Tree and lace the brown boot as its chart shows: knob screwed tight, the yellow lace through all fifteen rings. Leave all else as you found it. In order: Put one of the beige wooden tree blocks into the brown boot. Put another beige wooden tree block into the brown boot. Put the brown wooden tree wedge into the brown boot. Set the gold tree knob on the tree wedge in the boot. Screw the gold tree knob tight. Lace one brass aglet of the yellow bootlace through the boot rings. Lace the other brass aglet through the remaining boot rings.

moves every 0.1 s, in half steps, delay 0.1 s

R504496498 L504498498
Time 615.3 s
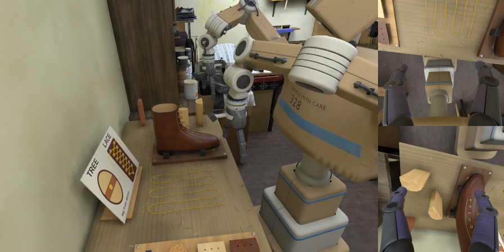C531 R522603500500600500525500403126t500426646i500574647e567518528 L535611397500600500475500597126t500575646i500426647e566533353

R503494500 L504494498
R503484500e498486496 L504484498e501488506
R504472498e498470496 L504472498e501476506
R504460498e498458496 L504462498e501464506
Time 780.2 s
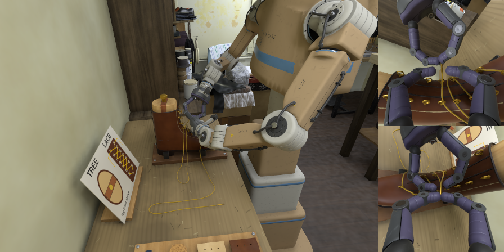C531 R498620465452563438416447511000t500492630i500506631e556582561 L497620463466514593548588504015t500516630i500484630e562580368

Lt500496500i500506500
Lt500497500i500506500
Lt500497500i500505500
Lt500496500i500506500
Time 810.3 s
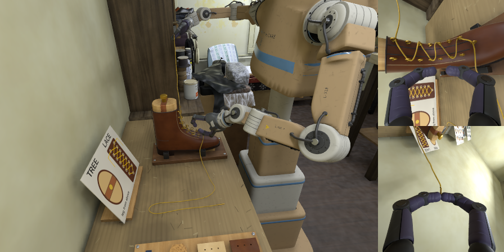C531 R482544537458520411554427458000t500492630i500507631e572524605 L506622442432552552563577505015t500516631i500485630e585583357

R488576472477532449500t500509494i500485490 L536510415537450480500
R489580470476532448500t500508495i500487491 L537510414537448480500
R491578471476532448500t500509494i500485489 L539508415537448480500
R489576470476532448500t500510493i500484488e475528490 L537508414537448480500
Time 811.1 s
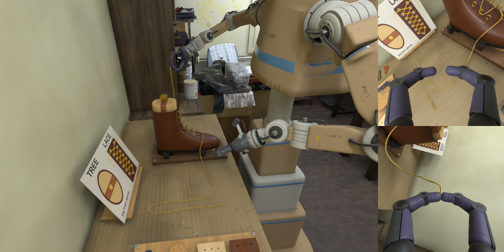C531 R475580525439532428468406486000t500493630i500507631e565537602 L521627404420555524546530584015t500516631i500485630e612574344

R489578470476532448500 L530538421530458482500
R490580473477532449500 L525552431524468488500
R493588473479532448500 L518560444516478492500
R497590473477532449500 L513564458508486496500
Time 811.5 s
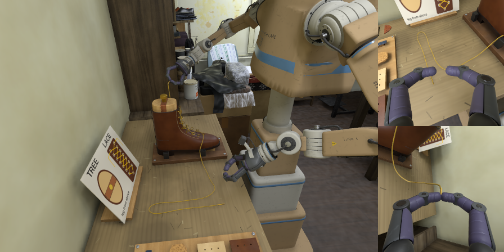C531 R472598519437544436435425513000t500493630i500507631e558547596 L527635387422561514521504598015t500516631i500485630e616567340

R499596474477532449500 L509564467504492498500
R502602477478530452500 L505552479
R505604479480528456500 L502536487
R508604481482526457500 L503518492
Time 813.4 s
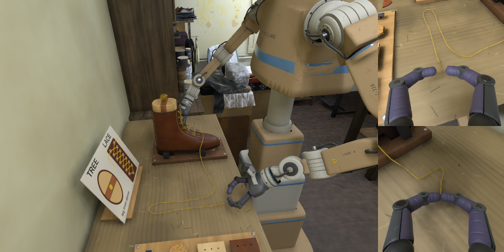C531 R473660508452567443424500565000t500492630i500507631e547575563 L529651378423563511514500599015t500516631i500485630e616571343

hold
hold
hold
Rt500504498i500494496 L493510503
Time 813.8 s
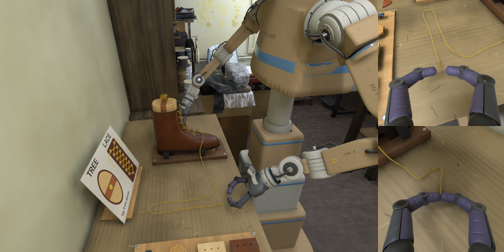C531 R473659509452567443424500565000t500492630i500507631e547575564 L529651378423563511514500599015t500516631i500485630e616571343

R502494501t500501500i500499500 L485526504
R502478501t500498500i500502500 L479534505501498498500
R502462501t500496500i500504500 L482536504
R503458500t500492500i500509500 L490530503498500499500e479518515
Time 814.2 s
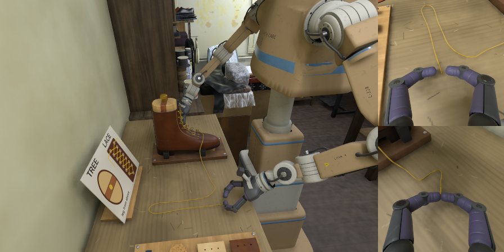C531 R473657509452567444424500565000t500492630i500507631e547574565 L525658379423563511513499599015t500516631i500485630e614575347

R503462500 L497520500
R503476500 L500510500
R502490501
hold
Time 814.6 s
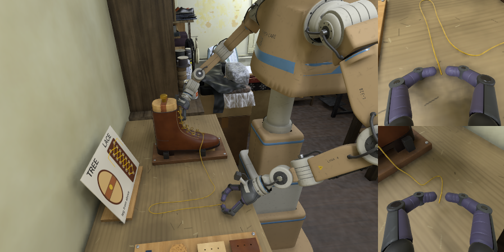C531 R473651509452567444424500565014t500485630i500515631e548572570 L524661379423563511514500599014t500515630i500485630e611578349

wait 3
Lt500501501
R502498497
Lt500502501i500500501
hold
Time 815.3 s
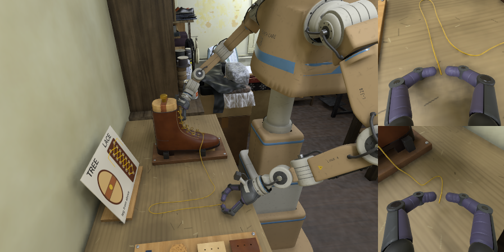C531 R473651509452567443424500565015t500484630i500516631e548572570 L524661379423563511514500599014t500515630i500485630e611578349

hold
R514484498500492503500 Lt500496500i500505500
R529470494499484504500
R548454488500474507500 Li500505500
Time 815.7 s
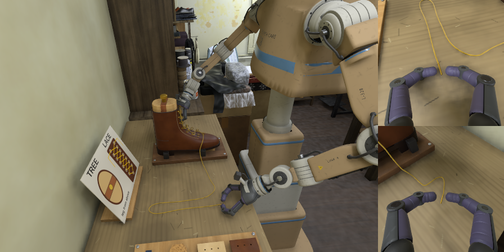C531 R475649508453566442421499562015t500484630i500516631e549571571 L524661379423563511514500599011t500515630i500486631e611578349

R563440484499464512500e511464550 Lt500497500i500505500
R576426480499458514500 Lt500497501i500505501
R581422477499454514500 Li500505500
R583422466499450514500 Lt500497500i500505500
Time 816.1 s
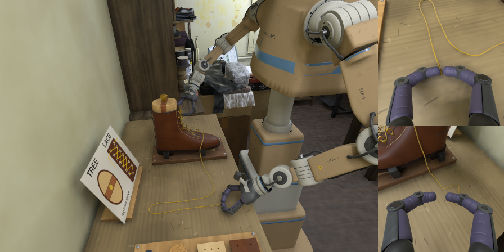C531 R489636504464563431409491539015t500484630i500516631e552564582 L524661379423563511514500599002t500510630i500492631e611578349

R583426456499450514500 Lt500496500
R578438443499454514500
R574452428498456513500 Lt500501500i500501499
R566464412499458512500 Lt500499499i500505497
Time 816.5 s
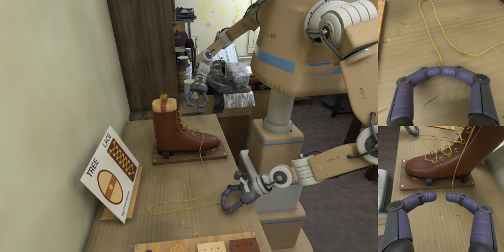C531 R507622494483560422402480506015t500484630i500516631e553557587 L524661380423563511514500599000t500508630i500494631e611578349

R558476406500464510500 Lt500498498i500507496
R553484403500468510500e454520445
R548488402499470509500e452520436
R544490411500472507500
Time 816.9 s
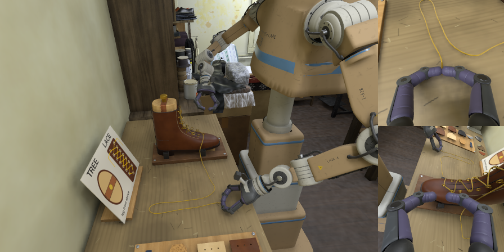C531 R519617473500559420406473480015t500484630i500516631e545561579 L524662379423563511514500599000t500509629i500495630e611578349

R537492428500478507500
R527494448501484506500
R518494468500490503500
R509496487
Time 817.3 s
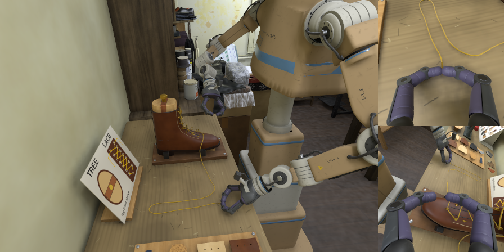C531 R526616459509560420411469466015t500484630i500516631e538564567 L524662379423563511514500599000t500510629i500495630e611578349

hold
hold
hold
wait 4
R502500497 L504488498t500494497i500509494
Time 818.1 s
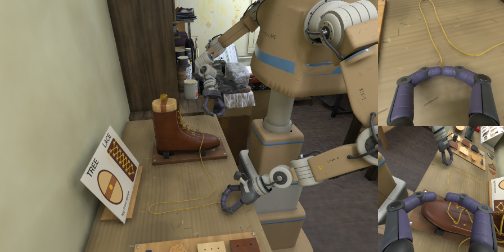C531 R527616458510560420411469466015t500484630i500516631e537565565 L524662379423563511514500599000t500510629i500495630e611578349

R503502492 L504472501t500493496i500511493
R504504488 L503456510499504502500i500510494
R505506486 L503450520494510505500t500496498i500507496
R505506486 L508450547483524513500i500506497
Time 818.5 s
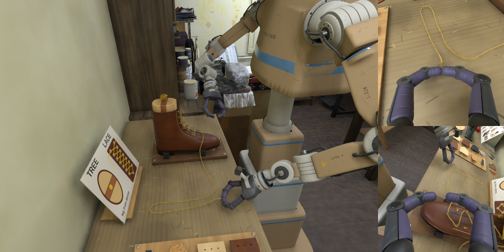C531 R527617455510560420411469466015t500484630i500516631e537566564 L524655380423563512516501599000t500509630i500495631e613576346

R505506486 L512452575475536521500t500497498
R505508486 L512454590470542525500t500496498i500507496
R505508486 L512456593470544525500
R506508485 L512456593470546525500
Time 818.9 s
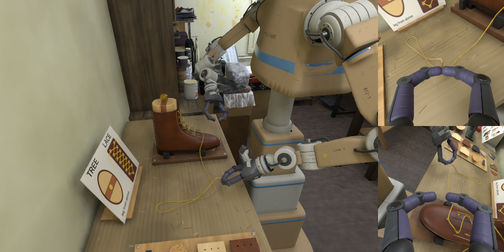C531 R528619452510560420411469466015t500484630i500516631e537567560 L526645397419554522540524589000t500509630i500495631e615576347

R506506485 L513456591470546525500i500508495
R506506485 L512454593469546527500i500506496e484510506
R503508485 L512454593469546527500i500508495
R504508488 L511456591468546524500t500495497i500509494
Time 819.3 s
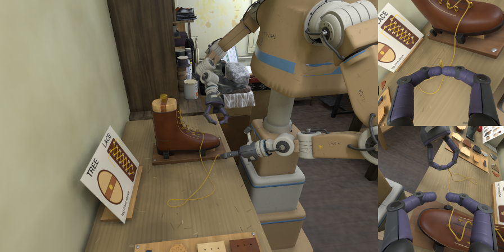C531 R528622448510560420411469466015t500484630i500516631e537569557 L529635417419546538559552562000t500509630i500495631e613578349

R504506491 L511458591470544525500i500508495
R502508494 L507462586474540523500t500496498i500506496
R501508496 L501470577481530516500t500496497i500508495
R501506496 L497482559489518509500t500496498i500506496
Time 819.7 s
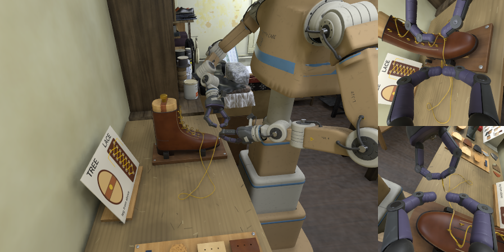C531 R529624446510560420411469466015t500484630i500516631e537571554 L530627436426542552562572531000t500509630i500495631e609581352

R501506496 L492490541495508504500t500497498
R502504497 L495496521
R501504498
R501502498
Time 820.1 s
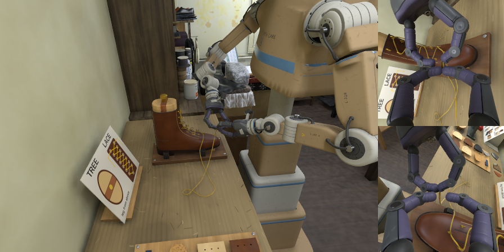C531 R528625445510560420411469466015t500484630i500516631e537571553 L529626444428542555562575525000t500509630i500495631e606585357

hold
L502498501
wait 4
R503500507
R503502510
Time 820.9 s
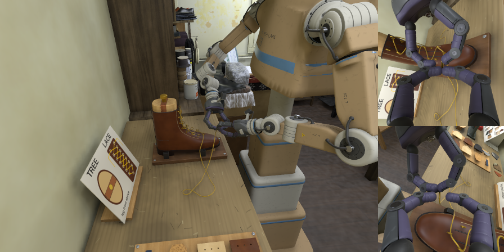C531 R528626445510560420411469466015t500484630i500516631e537572553 L529626444428542555562575525000t500509630i500495631e606585357

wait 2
R502498501
hold
Rt500506500i500494500
hold
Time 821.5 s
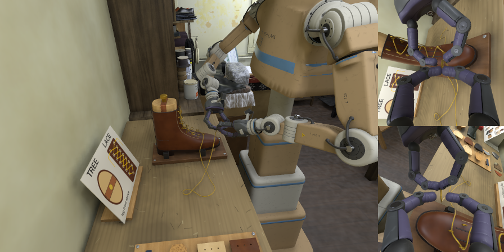C531 R528626446510560420411469466015t500484630i500516631e538572553 L529626444428542555562575525000t500509630i500495631e606585357

hold
Rt500504499i500494499
Rt500503500i500494500
Rt500503500
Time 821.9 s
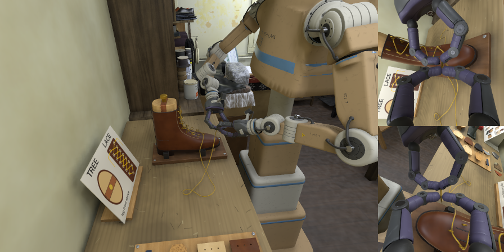C531 R528626446510560420411469466001t500491630i500509631e538572553 L529626444428542555562575525000t500509630i500495631e606585357

Rt500503500i500496500
Rt500501499i500497498
Rt500505496i500491494
Rt500508494i500485490
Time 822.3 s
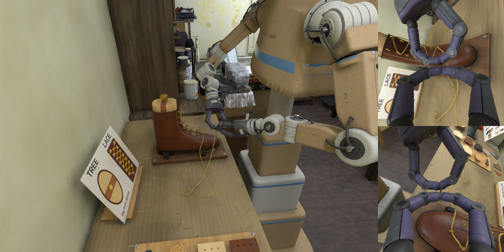C531 R528626446510560420411469466000t500492631i500507632e538572553 L529626444428542555562575525000t500509630i500495631e606585357

Rt500510493i500483489
Lt500497499i500505497
Lt500499500i500502499
Lt500501500i500499500
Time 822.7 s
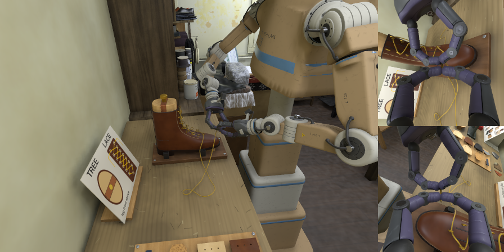C531 R528626446510560420411469466000t500492631i500506632e538572553 L529626444428542555562575525000t500509630i500495631e606585357

Lt500503500i500496500
Lt500506500i500491500
Lt500504500
hold
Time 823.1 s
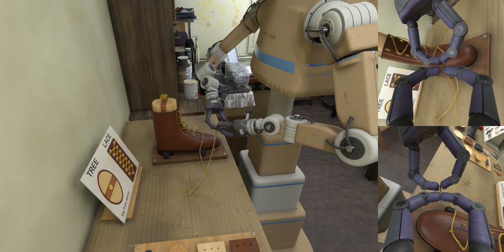C531 R528626446510560420411469466000t500492631i500506632e538572553 L529626444428542555562575525006t500513630i500490631e606585357

hold
L504498498
L508496489
R502498501502500501500 L509496477501502498500
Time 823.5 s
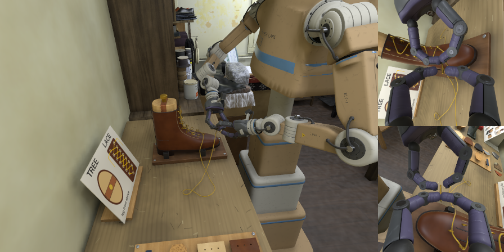C531 R528626446510560420411469466000t500492631i500506632e538572553 L529626444428542555562575525012t500515630i500486631e606585357

R493498503506508505500 L497498480511508491500
R482498502514516508500 L480504490523516482500
R469500502525526510500e486490482 L459510495534530477500
R458502504534536515500e477486466 L444518496542542476500
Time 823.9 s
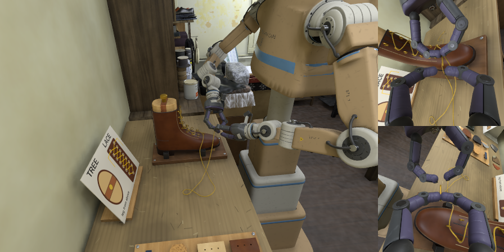C531 R525627447501566425410468470000t500492631i500506632e537572553 L527626441436541566570566527012t500515630i500486631e602581350

R453500503538540515500 L435522495544550477500
R455502507538540515500 L437520499538550481500
R459500527529532514500 L442512522530542482500
R463500552520522510500 L449508550519530484500
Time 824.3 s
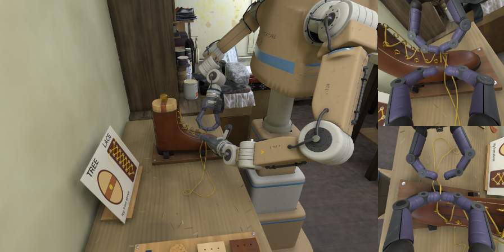C531 R514628448475582448408464488000t500492631i500506632e532569543 L514631441469524592587547517012t500515630i500486631e579578351

R470510555511512505500 L463512555507518487500
R479522539 L478520541499508492500
R490518520 L490518520498504496500
R498506506
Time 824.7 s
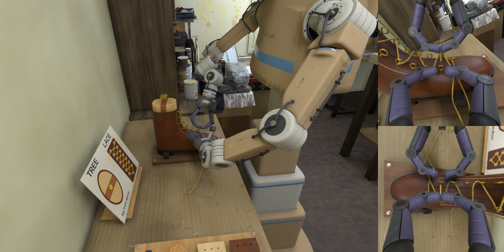C531 R508632458469584456408461492000t500492631i500506632e532568545 L507635451483521596592538508012t500515630i500486631e561578367

hold
hold
R503502500496500499500 L502496501498498499500
R500506500493502500500
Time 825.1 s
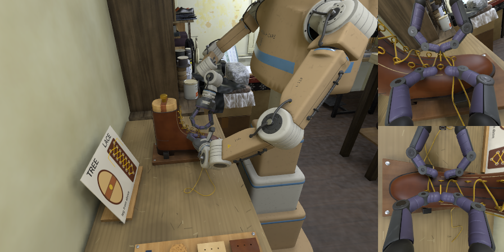C531 R507632458469584456408461492000t500492631i500506632e533568546 L507635451483521596592538508012t500515630i500486631e559578369

R500504497494502501500 L502498501496498499500
R501502496
R503500492 L502496501497498500500
R501500491 L502496501497498500500
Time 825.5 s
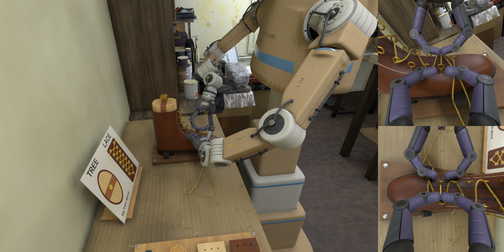C531 R507634458468583453408461494000t500492631i500506632e534570547 L507636451482523596592538508012t500515630i500486631e560578368

R501500488
R501502486
R502502487
R503500490
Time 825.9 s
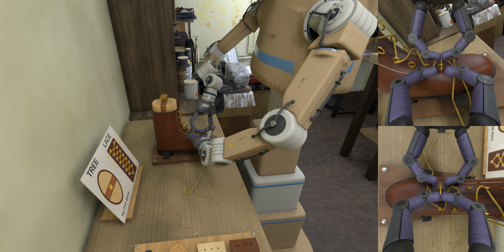C531 R507634454468583453408461494000t500492631i500506632e534570545 L507636451481524595592538509012t500515630i500486631e561578367

R502498494
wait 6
L503496502
hold
hold
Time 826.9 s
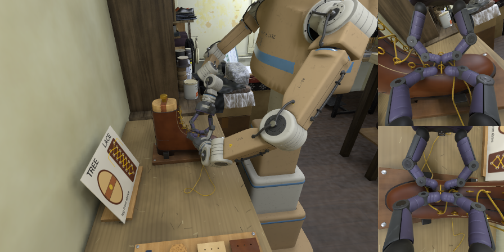C531 R507635453468583453408461494000t500492631i500506632e534570543 L507635451481524595592538509012t500515630i500486631e561578367

Lt500494500i500505500
hold
Li500505500
Lt500496500i500506500
Lt500497500i500505500
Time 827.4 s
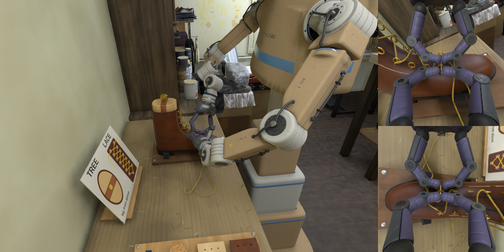C531 R507635453468583453408461494000t500492631i500506632e534570543 L507635451481524595592538509001t500509630i500491631e561578367

Lt500496500i500505500
Lt500500499i500502498
Lt500498497i500506495
Lt500495495i500511492
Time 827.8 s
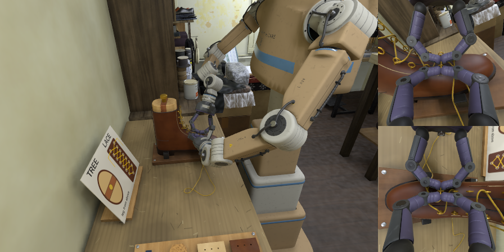C531 R507634453468583453408461494000t500492631i500506632e534570543 L507635451481524595592538509000t500508631i500493632e561578367

Lt500493495i500511492
Lt500492495i500512493
Lt500491494i500513491
Rt500506495i500490492 Lt500490493i500515490
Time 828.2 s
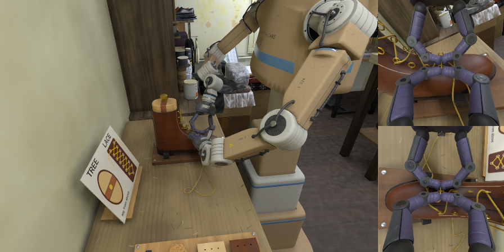C531 R507635453468583453408461494000t500492631i500506632e534571543 L507635451481524595592538509000t500508630i500494631e561578367

Rt500498498i500501496
Rt500493499i500509498
Rt500492500i500510500
hold
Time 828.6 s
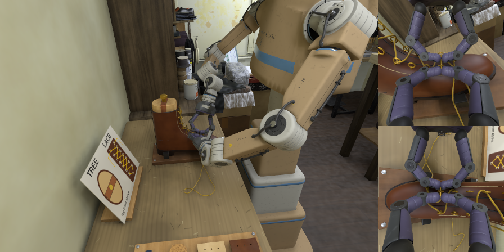C531 R507635453468583453408461494004t500488629i500509629e534571543 L507635451481524595592538509000t500508630i500494631e561578367

Ri500504501
hold
R504496501 L501498498
R507486497e492492494 L501502488
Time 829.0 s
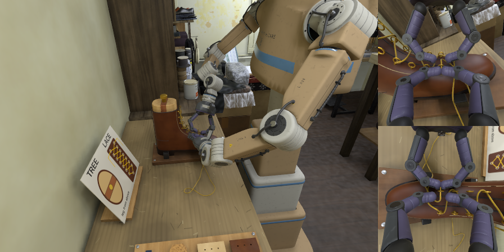C531 R507634453468583453408461494015t500484630i500515631e534570543 L507635451481524595592538509000t500508630i500494631e561578367

R510476493 L500506476497500500500
R515468486497500500500 L501506461487498508500
R516466482493498500500 L501502454476494517500
R515472472481494499500 L505492449462492525500e534476428
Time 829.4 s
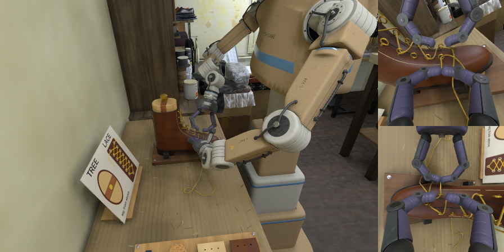C531 R509629451468582452408461494015t500484630i500515631e533569542 L506637444479530593590542507000t500508630i500494631e561577364

R514478461467490498500 L507482446453490531500e537466421
R509482453457486498500 L511470451451488531500
R506482450451484499500 L513460455449488533500
R505482449448484500500 L516454460451488534500
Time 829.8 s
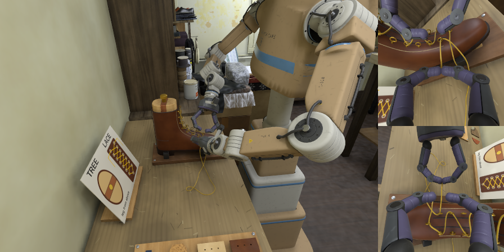C531 R511625441474568431408461497015t500484630i500515631e535572546 L507634432463553576578562496000t500508630i500494631e570571348

R506482447448486500500 L521450464453490531500
R506484447450486501500 L523448465461492524500
R505486449453486501500 L522452466469492519500
R503488455458488500500 L516464467481494513500
